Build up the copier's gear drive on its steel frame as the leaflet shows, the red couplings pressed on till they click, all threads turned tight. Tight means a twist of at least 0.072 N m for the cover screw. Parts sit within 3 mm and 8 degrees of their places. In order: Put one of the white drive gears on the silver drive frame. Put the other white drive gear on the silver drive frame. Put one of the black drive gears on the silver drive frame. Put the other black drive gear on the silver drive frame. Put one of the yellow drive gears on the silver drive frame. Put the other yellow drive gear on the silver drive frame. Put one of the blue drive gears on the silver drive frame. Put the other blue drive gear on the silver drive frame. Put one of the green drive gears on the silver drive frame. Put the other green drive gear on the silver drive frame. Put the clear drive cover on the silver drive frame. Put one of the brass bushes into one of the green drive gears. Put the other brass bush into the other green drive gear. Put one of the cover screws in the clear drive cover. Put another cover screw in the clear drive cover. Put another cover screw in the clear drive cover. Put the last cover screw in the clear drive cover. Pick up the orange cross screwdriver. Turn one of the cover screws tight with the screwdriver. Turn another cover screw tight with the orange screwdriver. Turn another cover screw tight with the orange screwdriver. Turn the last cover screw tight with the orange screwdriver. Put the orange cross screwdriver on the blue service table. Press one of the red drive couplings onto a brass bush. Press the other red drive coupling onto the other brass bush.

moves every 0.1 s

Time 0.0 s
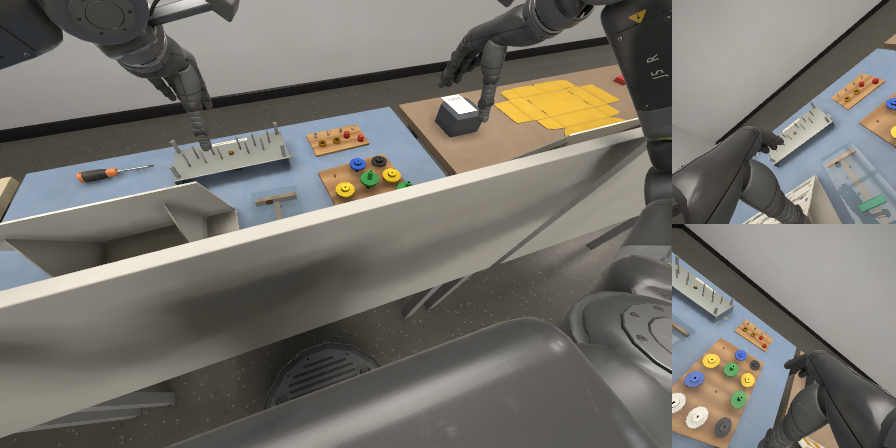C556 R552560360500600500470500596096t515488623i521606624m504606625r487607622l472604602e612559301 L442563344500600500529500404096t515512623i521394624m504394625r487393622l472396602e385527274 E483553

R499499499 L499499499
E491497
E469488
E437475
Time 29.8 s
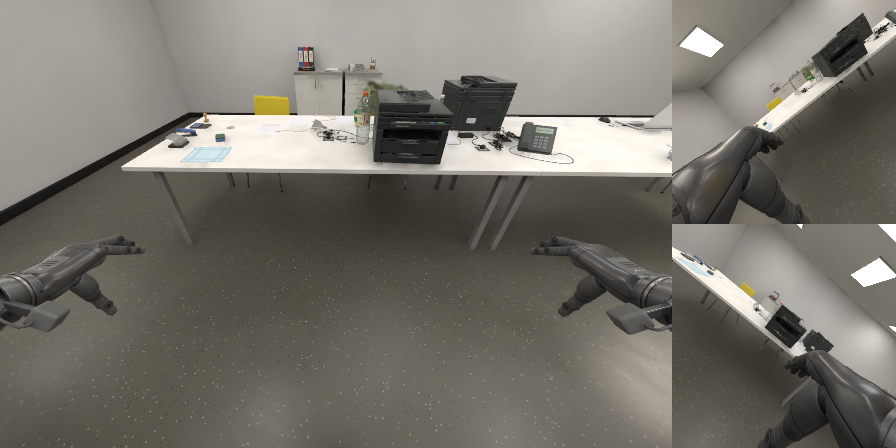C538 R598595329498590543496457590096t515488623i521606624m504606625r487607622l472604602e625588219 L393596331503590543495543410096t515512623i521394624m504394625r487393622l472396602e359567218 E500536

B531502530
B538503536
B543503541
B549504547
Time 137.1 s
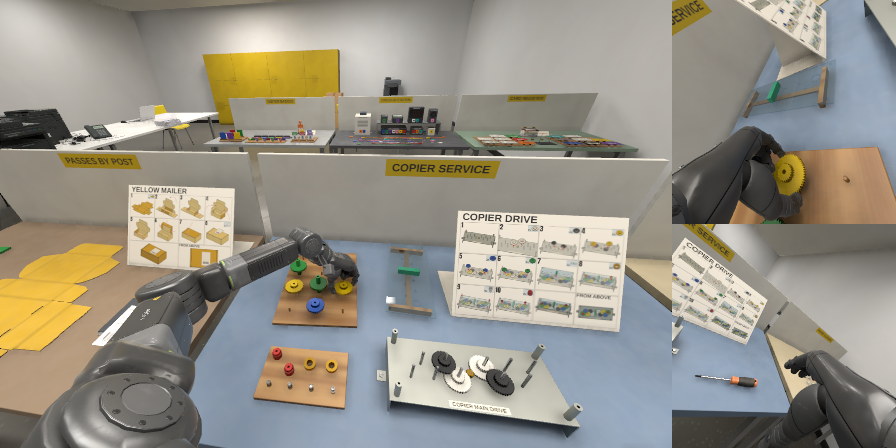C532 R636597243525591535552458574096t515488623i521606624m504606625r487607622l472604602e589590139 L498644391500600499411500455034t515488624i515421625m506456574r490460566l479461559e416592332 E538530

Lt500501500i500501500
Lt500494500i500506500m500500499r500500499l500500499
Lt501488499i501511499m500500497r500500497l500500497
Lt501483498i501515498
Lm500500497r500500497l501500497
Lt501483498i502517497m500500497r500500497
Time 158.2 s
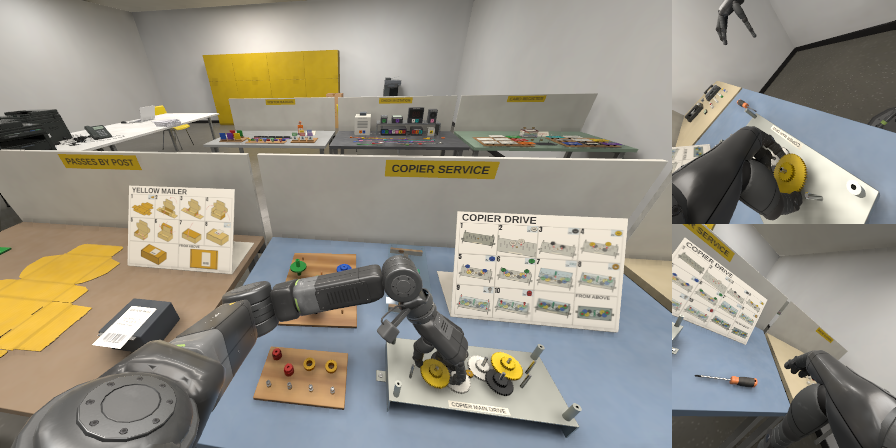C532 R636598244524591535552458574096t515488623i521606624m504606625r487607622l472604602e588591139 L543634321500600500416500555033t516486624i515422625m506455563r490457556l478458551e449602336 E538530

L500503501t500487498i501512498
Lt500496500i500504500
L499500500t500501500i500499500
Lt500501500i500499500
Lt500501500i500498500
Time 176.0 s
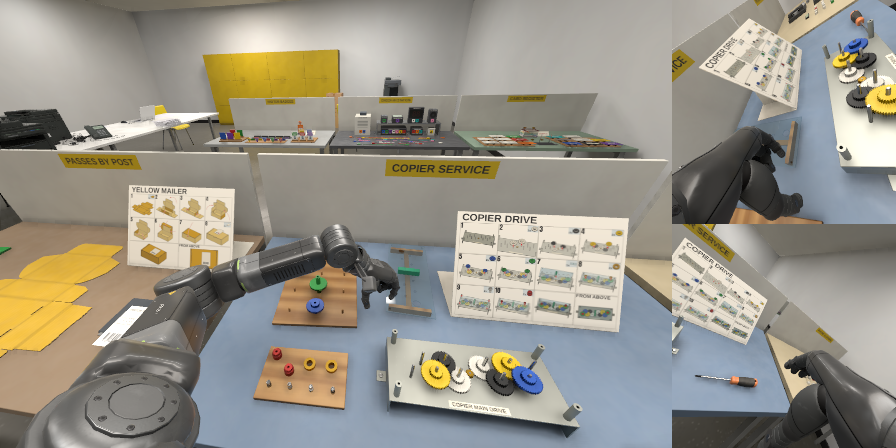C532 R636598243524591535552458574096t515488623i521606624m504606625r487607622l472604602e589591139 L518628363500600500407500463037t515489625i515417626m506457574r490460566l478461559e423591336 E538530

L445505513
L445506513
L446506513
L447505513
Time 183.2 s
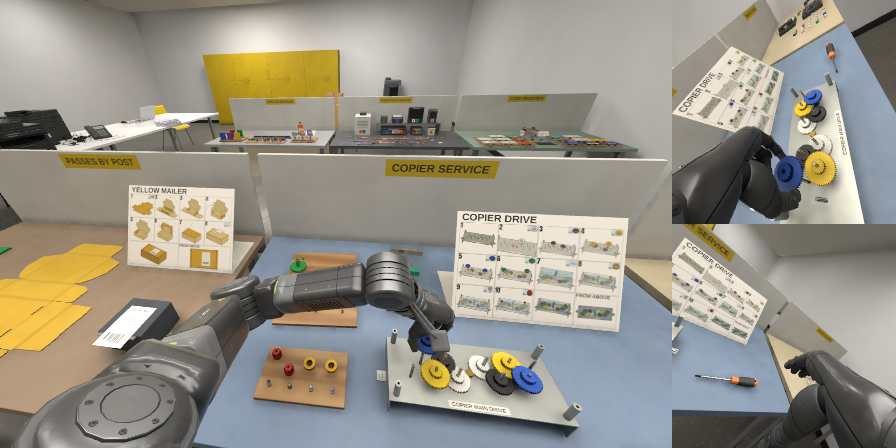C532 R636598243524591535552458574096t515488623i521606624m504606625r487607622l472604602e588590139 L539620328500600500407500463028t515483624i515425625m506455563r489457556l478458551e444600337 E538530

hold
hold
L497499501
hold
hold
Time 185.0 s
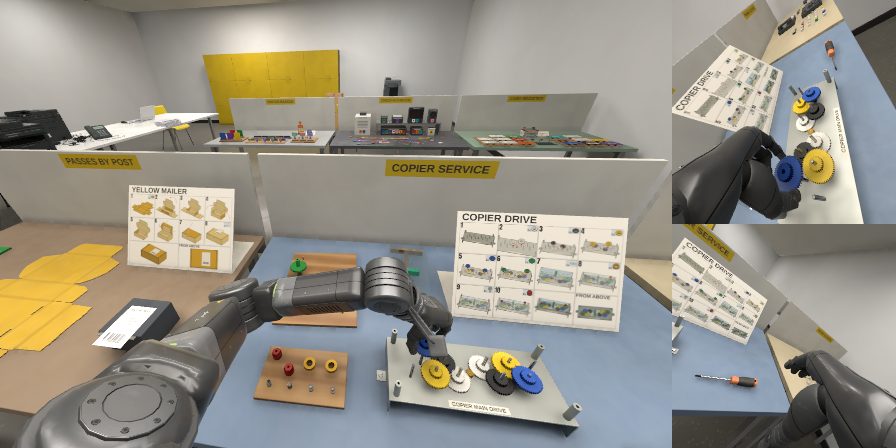C532 R636598243524591535552458574096t515488623i521606624m504606625r487607622l472604602e588590139 L538622328500600500407500463028t515483624i515425625m506455563r489457556l478458551e444601337 E538530

hold
L499507501
L499514501
L499519501
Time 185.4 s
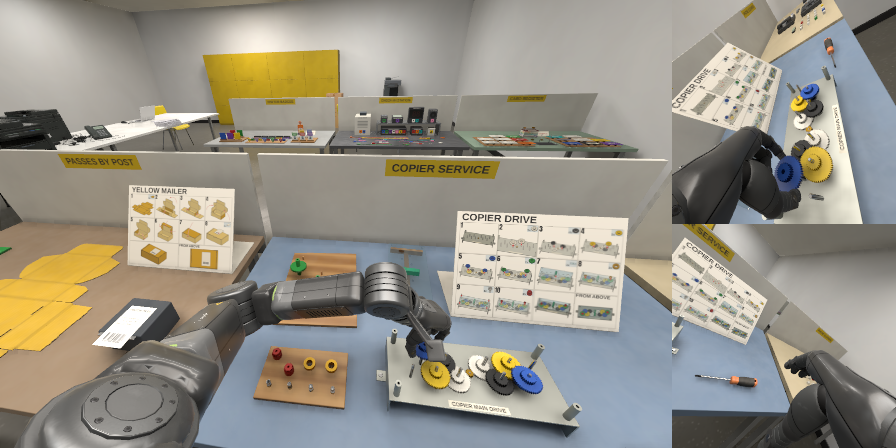C532 R636598243524591535552458574096t515488623i521606624m504606625r487607622l472604602e588590139 L538626328500600500407500463028t515483624i515425625m506455563r489457556l478458551e443602336 E538530

L499518500e495504497
L499515501
L500512501
L500507501
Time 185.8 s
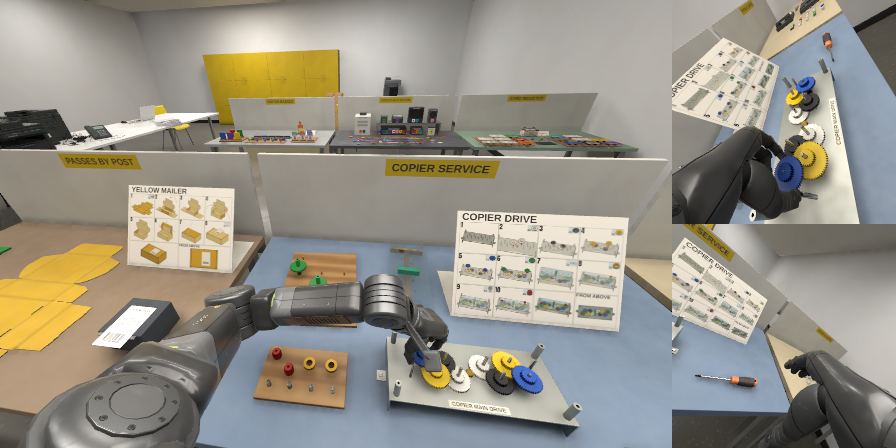C532 R636598243524591535552458574096t515488623i521606624m504606625r487607622l472604602e588590139 L538632328500600500407500463028t516483624i515425625m506455563r489457556l478458551e441603335 E538530

L500504501t501487498i501512498
Lt500496500i500504500
Lt500501500i500499500
Lt500501500i500499500
Lt500501500i500498500
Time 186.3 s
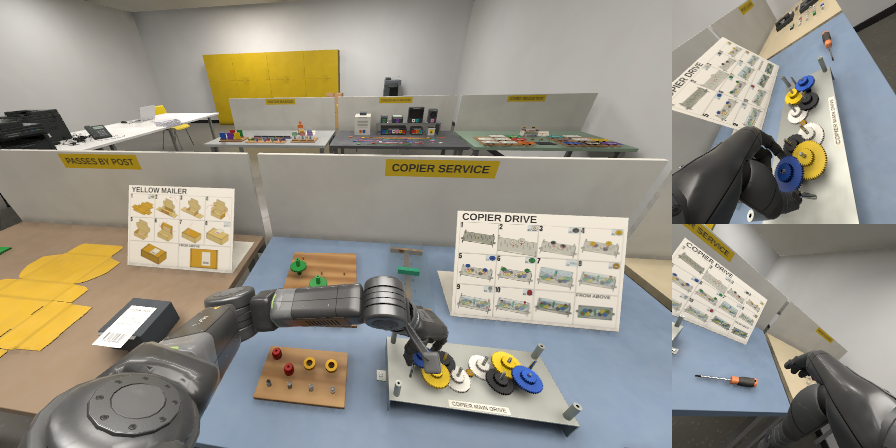C532 R636598243525591535552458574096t515488623i521606624m504606625r487607622l472604602e588590139 L538632329500600500407500463031t516485624i515423625m506455563r489457556l478458551e441604335 E538530

Lt500502500i500498500
L499500500i500498500
hold
Li500498500m500501504r500501502l500500502
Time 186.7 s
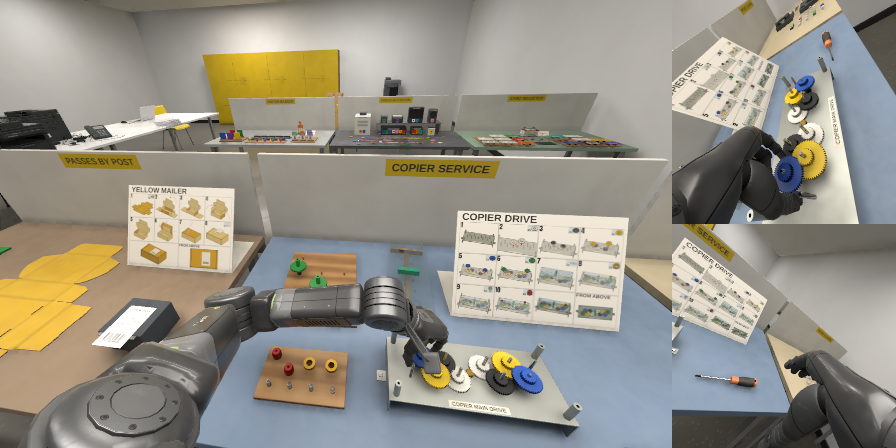C532 R636598243524591535552458574096t515488623i521606624m504606625r487607622l472604602e588590139 L538632328500600500407500463034t516487624i515421625m506455563r489457556l478458551e441604334 E538530

Lt499500500m500502507r500502506l501502505
Lm500502508r500501504l501503505
Lm500500506r501503504l501502505
Lm500499504r501502504l500500503
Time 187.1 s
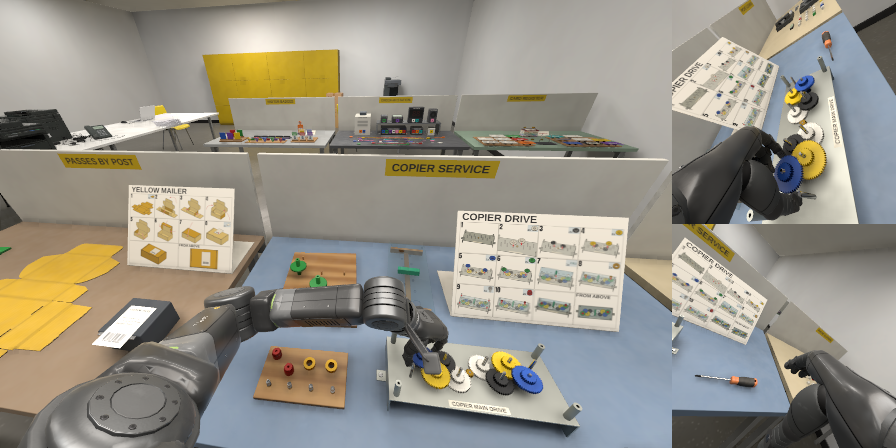C532 R636598243524591535552458574096t515488623i521606624m504606625r487607622l472604602e588590139 L538632328500600500407500463034t515487624i515420625m506457572r490459561l478461556e441604334 E538530

Ll500500502
L500496501r500500502l500500502
L500491501r499499502
L497485503t500504500i500495500l501500501
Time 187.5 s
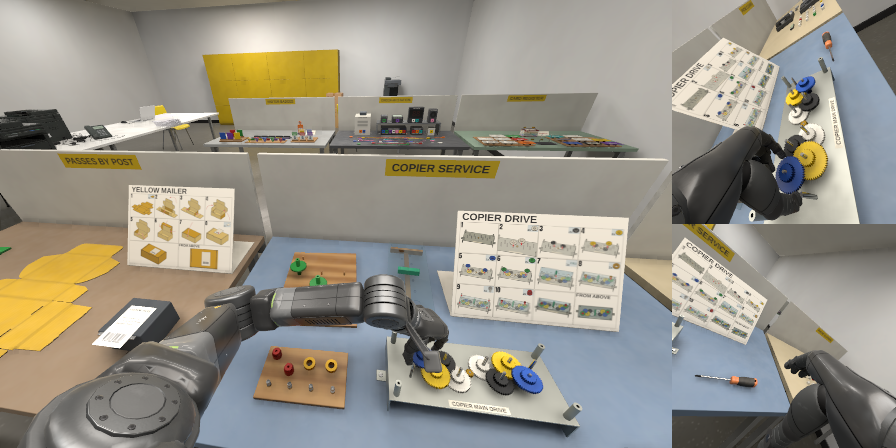C532 R636598243524591535552458574096t515488623i521606624m504606625r487607622l472604602e588590139 L538631328500600500407500463034t515487624i515420625m506456574r490460565l478461559e441603335 E538530

L493480507500501500500
L484482518499502500500
L473491529498503499500i500499500
L464499538497504499500
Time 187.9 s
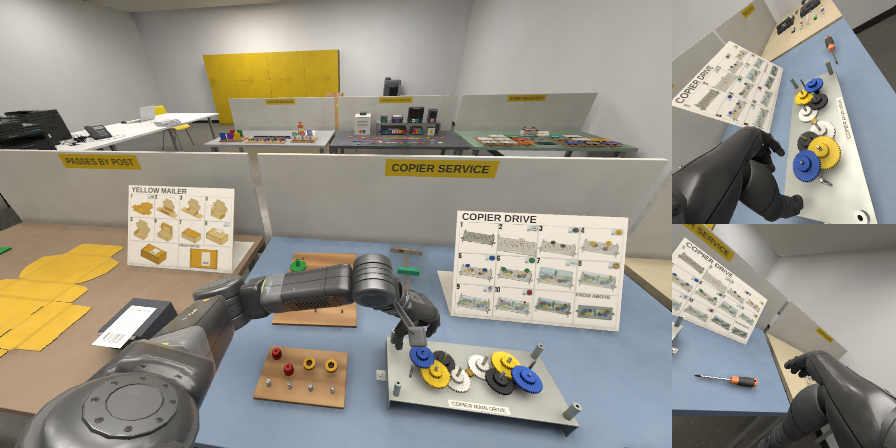C532 R636598243524591535552458574096t515488623i521606624m504606625r487607622l472604602e588590139 L532625335500600499406500465040t515491624i515415625m506456574r490460566l479461560e434598337 E538530

L461503541497505499500
L461503542497505499500
L461504542497505499500
L461504542497505499500
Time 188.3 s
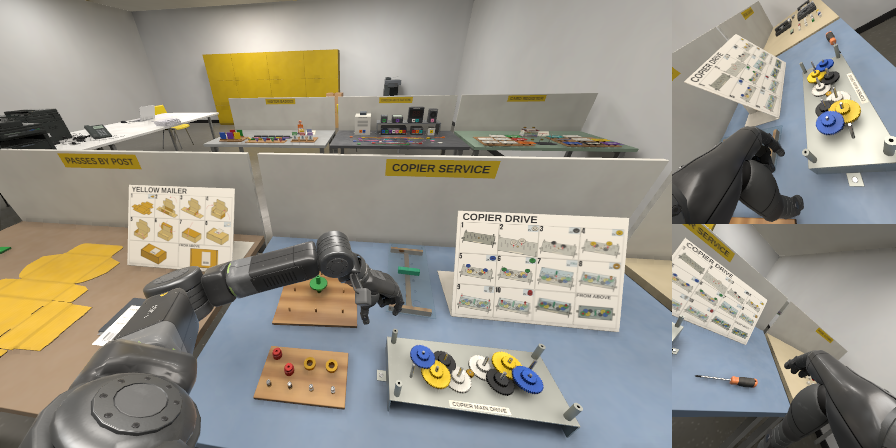C532 R636597243525591535552458574096t515488623i521606624m504606625r487607622l472604602e589590139 L517626351501600495404500472040t515491624i515415625m506456574r490460566l479461560e417590334 E538530

L461503542497505499500
L462503541497505500500
L462504541497504500500
L461504542497505500500
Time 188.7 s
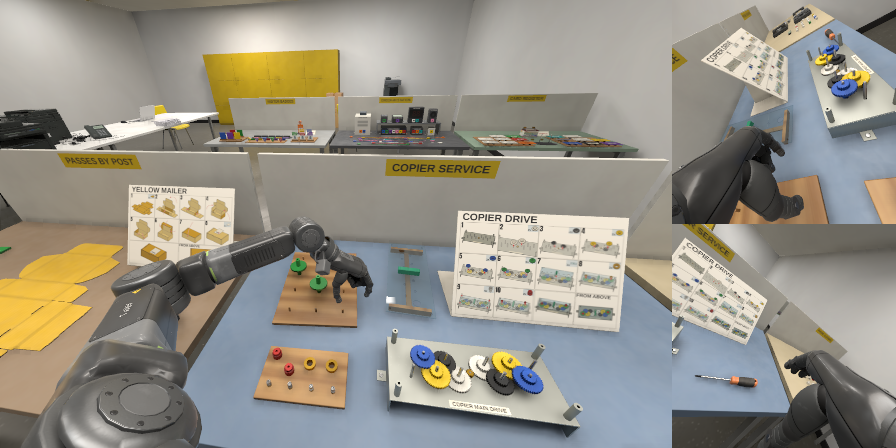C532 R636597243525591535552458574096t515488623i521606624m504606625r487607622l472604602e589590139 L501628368501600490402499478040t515491624i515415625m506456574r490460566l479461560e410585332 E538530

L462504541497505499500
L462503541498505499500
L462504541498505499500
L468505535498504500500
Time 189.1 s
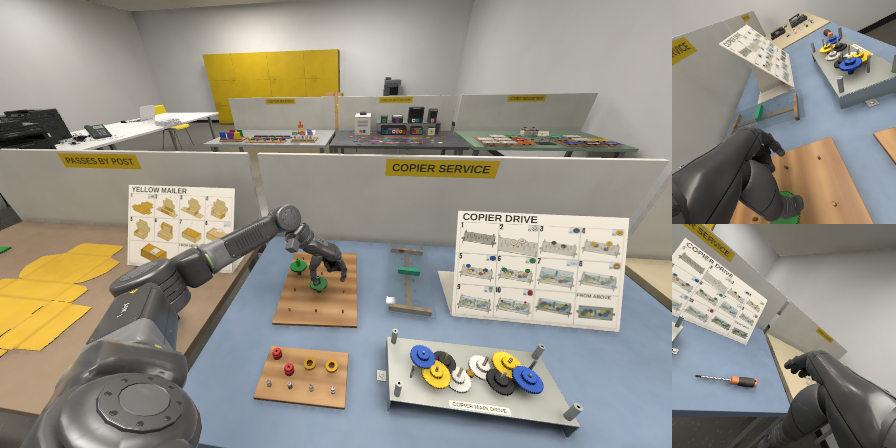C532 R636597243525591535552458574096t515488623i521606624m504606625r487607622l472604602e589590139 L485629385502599486401500485040t515491624i515415625m506456574r490460566l479461560e411585332 E538530

L476507526498503500500
L486507516499502500500
L494506508
L499505502
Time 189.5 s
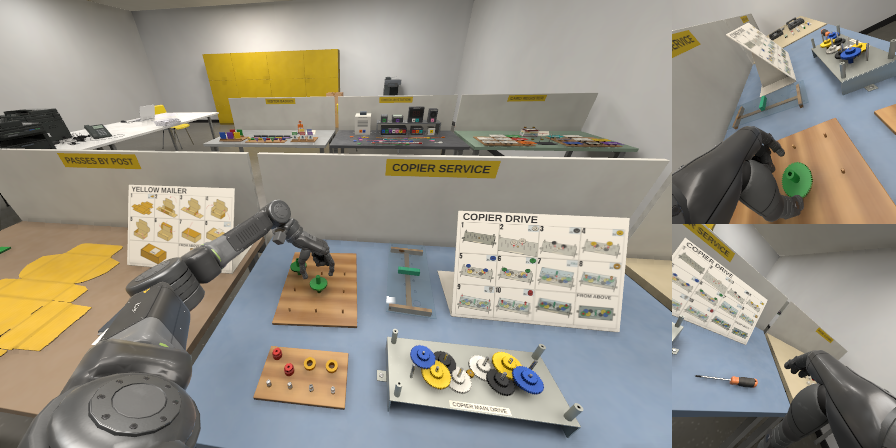C532 R636597243525591535552458574096t515488623i521606624m504606625r487607622l472604602e589590138 L478632393503599484401501488040t515491624i515415625m506456574r490460566l479461560e415586334 E538530

L500503500
hold
L500500500
L500500500
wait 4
L501499500
hold
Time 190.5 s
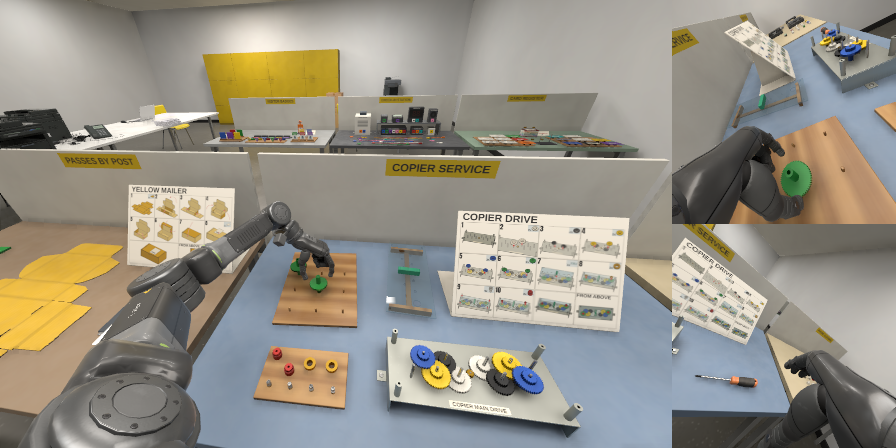C532 R636597243525591535552458574096t515488623i521606624m504606625r487607622l472604602e589590138 L478633393502599484401500488040t515491624i515415625m506456574r490460566l479461560e415586334 E538530

L501499499
L501500499
hold
hold
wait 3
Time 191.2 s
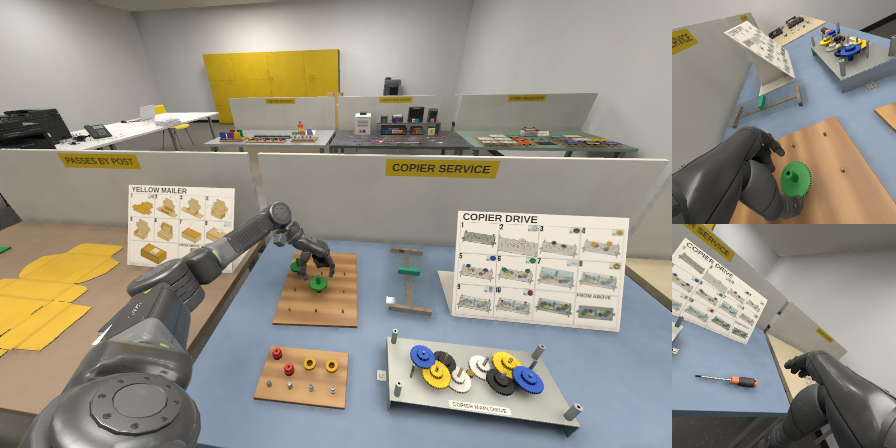C532 R636597243525591535552458574096t515488623i521606624m504606625r487607622l472604602e589590138 L479633392502599484401500488040t515491624i515415625m506456574r490460566l479461560e415586334 E538530

L500505500500500501500e500498500
L500510499
L500513499
L500513500
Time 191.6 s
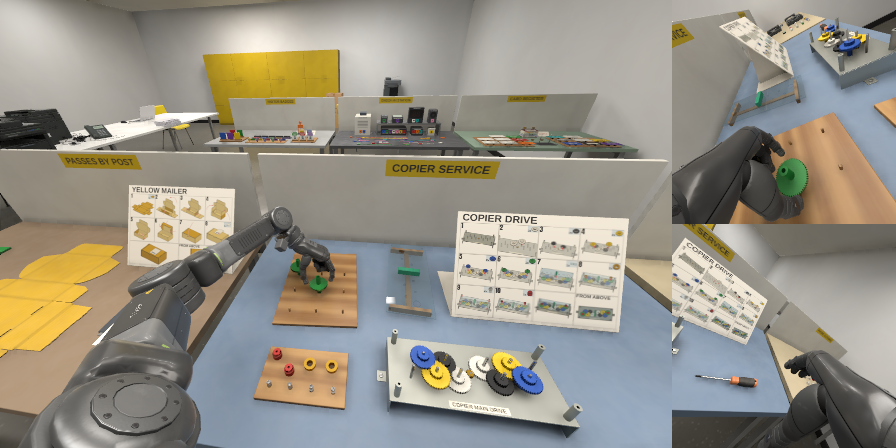C532 R636598243525591535552458574096t515488623i521606624m504606625r487607622l472604602e589590139 L479638392501599484401499488040t515491624i515415625m506456574r490460566l479461560e415587334 E538530

L500510501
L500506500
L501503500
L501501500
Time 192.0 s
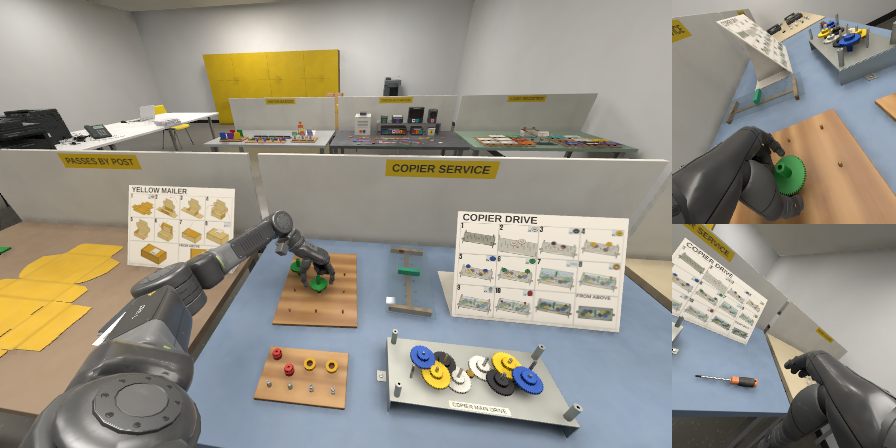C532 R636598243525591535552458574096t515488623i521606624m504606625r487607622l472604602e589591139 L479640392501599484401499488040t515491624i515415625m506456574r490460566l479461560e416588334 E538530

hold
L500500500
Lt500495500i500505500
hold
Li500505500
Lt500497500i500505500
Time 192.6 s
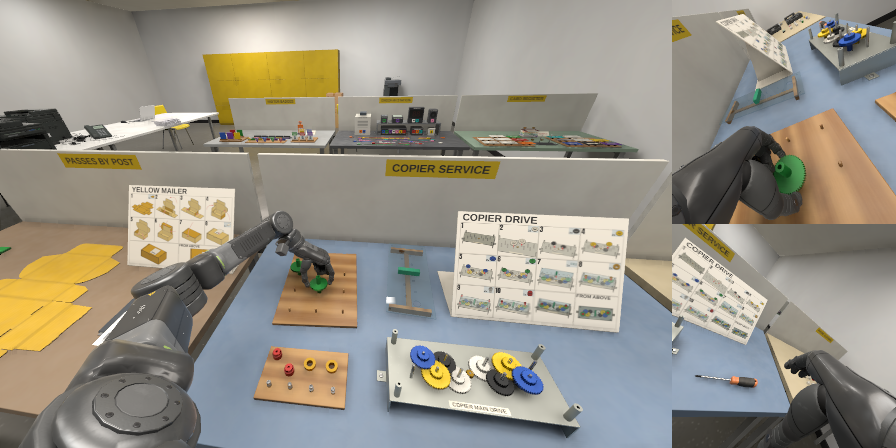C532 R636598243525591535552458574096t515488623i521606624m504606625r487607622l472604602e589591139 L479641392501599484401499488034t515487624i515420625m506456574r490460566l479461560e416588334 E538530

Lt500497500i500505500
Lt500501500i500501500
Lt500494499i501506499r500500499l500500499
Lt501487498i502511498m500500497r500500497l500500497
Lt501484498i502515498
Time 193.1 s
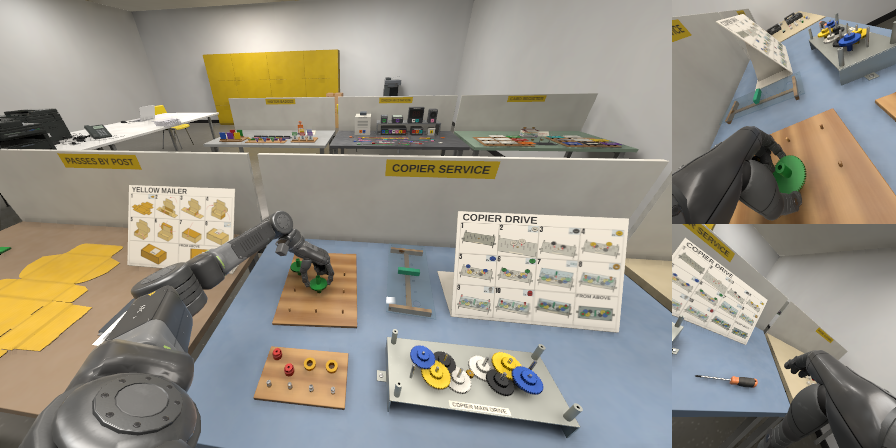C532 R636598243525591535552458574096t515488623i521606624m504606625r487607622l472604602e589591139 L479641392501599484401499488031t515486624i515423625m506456573r490460564l479460558e416588334 E538530

Lm500500497r500500497l501500497
Lt501483498i501516498m500500497r500500497
Li501516497m500500497l501499498
Lm500500497r500499497l500500498
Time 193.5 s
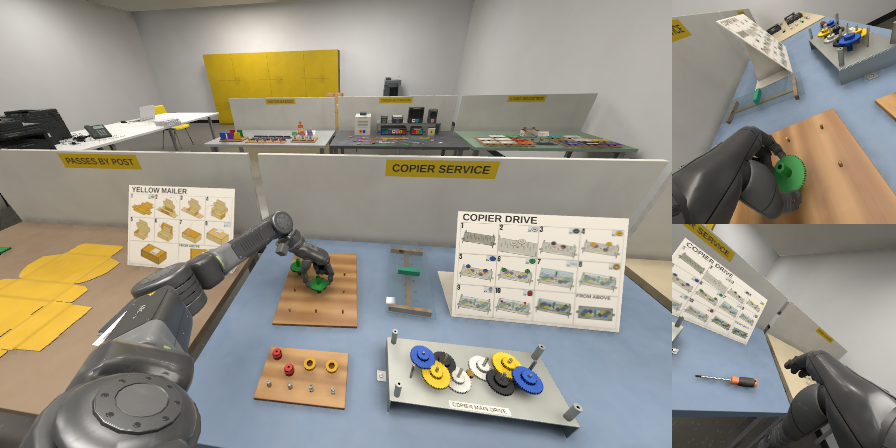C532 R636598243525591535552458574096t515488623i521606624m504606625r487607622l472604602e589591139 L479641392501599484401499488030t515485624i515423625m506456569r490460561l479460555e416588334 E538530

hold
Lm500500497r500499497l500500498
L500498500
L500494500m500500497r500499498l500499498
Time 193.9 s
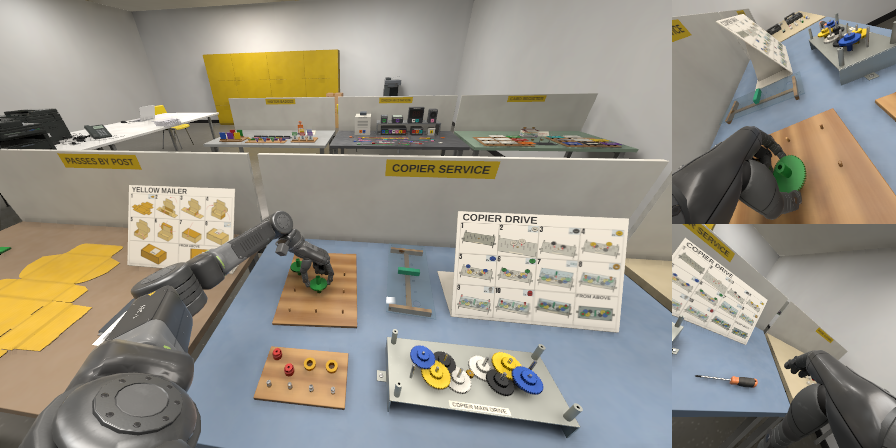C532 R636598243525591535552458574096t515488623i521606624m504606625r487607622l472604602e589591139 L478641392501599484401499488030t515485624i515423625m506456565r490459558l478460553e416588334 E538530

L502488499500501500500
L511483494500502500500
L522481487500504500500m500499499r500499499l500499499
L535484480500506500500
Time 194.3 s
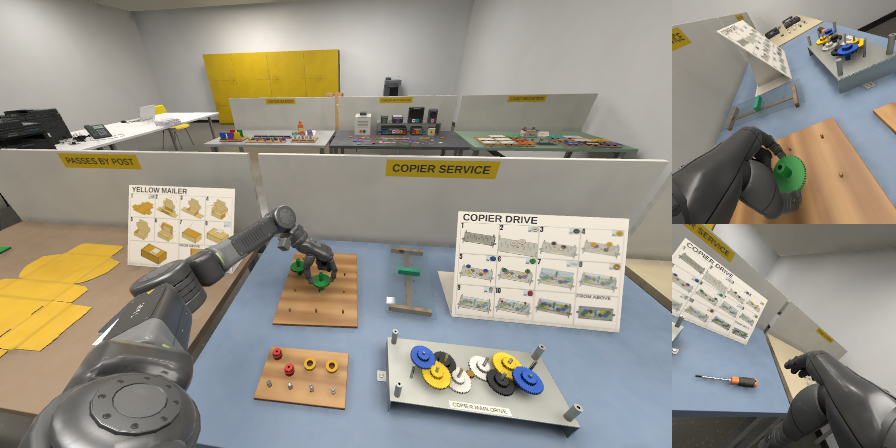C532 R637598243525591535552458574096t515488623i521606624m504606625r487607622l472604602e589590138 L483635390501599484400500491031t515485624i515423625m506456563r490458556l478459551e416587334 E538530

L543489475500507500500
L548492472500508500500
L547492472500508500500e519504507
L547492471500508500500
